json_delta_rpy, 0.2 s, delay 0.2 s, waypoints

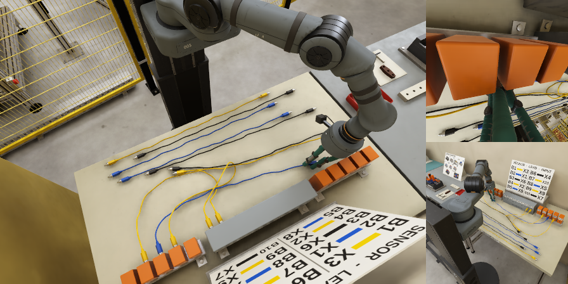R 588 227 879, -6 -25 -97, 72 -68 13, 19. Base. Camera 730 -199 1683, -42 17 -89, 44 90 -4

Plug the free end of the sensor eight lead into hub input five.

{"arm": {"position": {"x": -4.2, "y": -0.4, "z": 17.0}, "rotation": {"roll": 0.1, "pitch": -0.1, "yaw": 0.0}, "grip": 0.08}, "base": {"forward": 0.0, "left": -0.5, "turn_left": 0.0}}
